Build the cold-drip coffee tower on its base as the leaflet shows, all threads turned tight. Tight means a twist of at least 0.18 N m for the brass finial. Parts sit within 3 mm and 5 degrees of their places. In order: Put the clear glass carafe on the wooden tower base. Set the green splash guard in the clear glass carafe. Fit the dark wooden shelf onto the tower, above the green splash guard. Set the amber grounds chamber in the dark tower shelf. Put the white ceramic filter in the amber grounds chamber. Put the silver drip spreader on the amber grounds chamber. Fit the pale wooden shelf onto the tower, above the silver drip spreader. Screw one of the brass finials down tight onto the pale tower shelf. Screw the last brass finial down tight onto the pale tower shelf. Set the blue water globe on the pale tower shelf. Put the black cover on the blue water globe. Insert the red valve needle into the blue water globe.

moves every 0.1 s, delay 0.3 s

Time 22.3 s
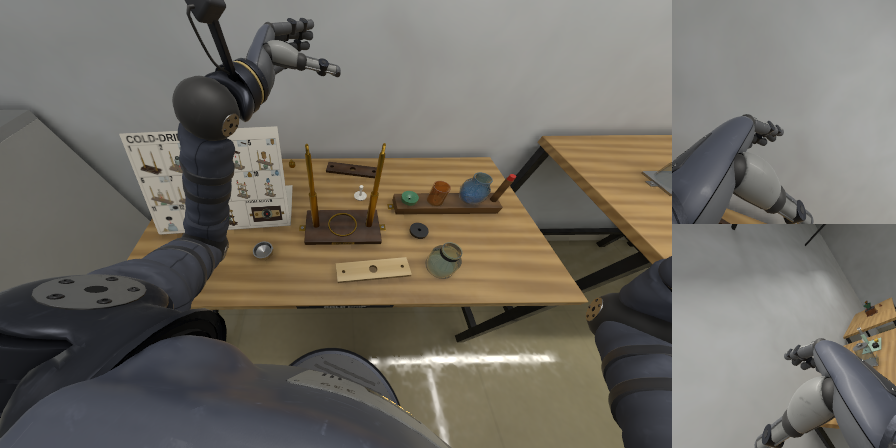C552 R615503330500514599594465505096t515488623i521606624m504606625r487607622l472604602e607585271 L492529367589513544540525412096t515512623i521394624m504394625r487393622l472396602e427604315

hold
Rm500498500
Ri498500500m500481499r500489501l500498501
Ri496500500m500456485r500458494l502476507
Ri495500500m502444462r502436467l506446496
Rm502457456r503448447l507438468
Ri498500500m502481468r502476454l504461454
Rm501495486r501496475l502487462
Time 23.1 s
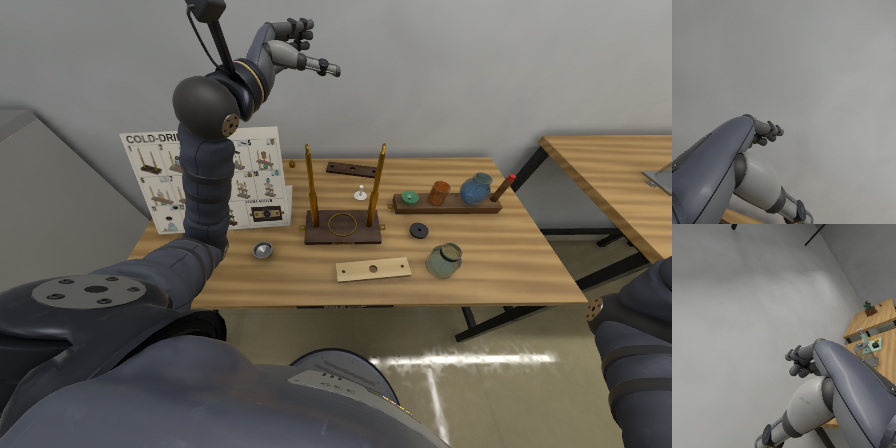C552 R615503330500514599594466505087t515488623i518605624m504574618r487579621l473591608e607585271 L492529367589513544540525412096t515512623i521394624m504394625r487393622l472396602e427604315

Rm500499494r500500493l500501483
Rt500501500i499499500m500500495r500500497l501500495
R500509500499501501500t500509501i499491501l501500498 L492499500498499502500
R500523500496503502500t500512501i500489501r500500499 L479498501495497505500
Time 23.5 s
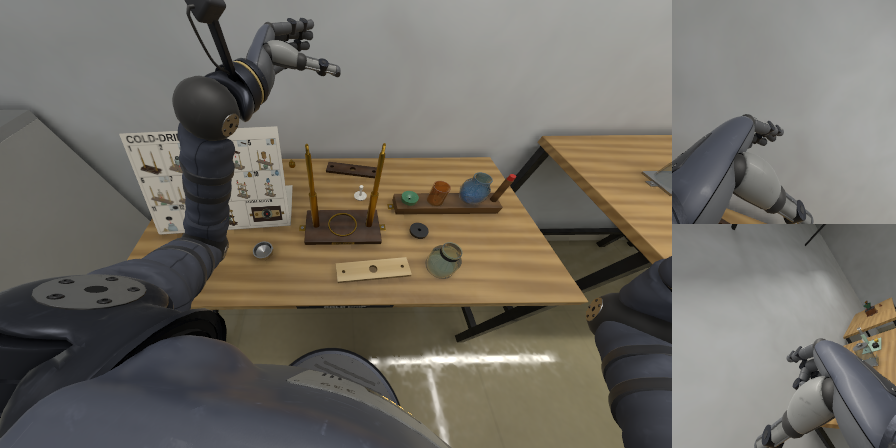C552 R615503330500514599594466505072t515488623i516605624m506543579r490540569l478539563e607585271 L492529367589512544540525412096t515512623i521394624m504394625r487393622l472396602e427604315

R498537500494504503500t500515501i500485501l500500499 L468497502492496507500
R495546500493505504500t500505501i500497501 L463497502491496507500
R493552500492506505500t500513501i500486501m500500498r500501498l500500498e490529483 L459497502489496508500
R490553499491506506500t500505500i500496500m501500500r500501500l501500500e489527483 L455497503488496510500
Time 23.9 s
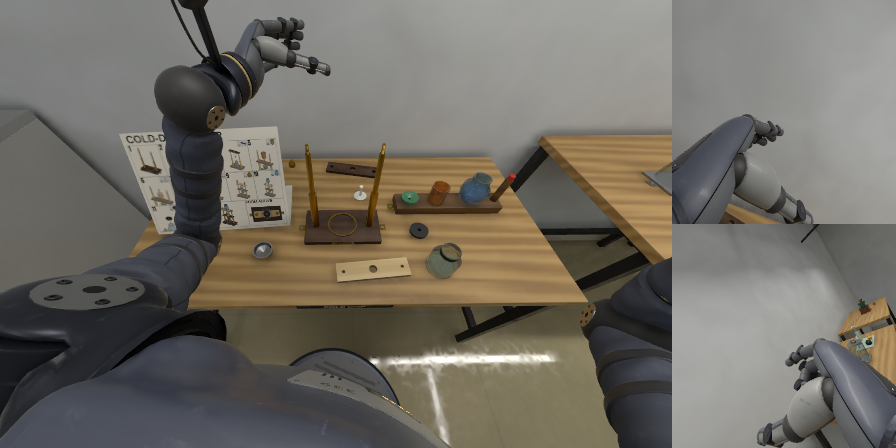C552 R615510330502518598595468504057t515498624i515595625m506544574r490540567l479539560e606587270 L486529367587519546542523412096t515512623i521394624m504394625r487393622l472396602e424602316

R487553498491505506500t500502499i500499499m500500501e486526485 L452496504488496511500
R483552498491505505500t500499499i500501499m500500501r500500501l500500501e483526486 L451496504487496511500e465468497
R479551499491505505500t500515499i501484499m500500498r500500498l500500498e481524487 L452497504487496510500e457464489
R476549498491505506500t500502500i500498500m500500499r500499500l499500500e480521488 L453497504488497510500e453462480
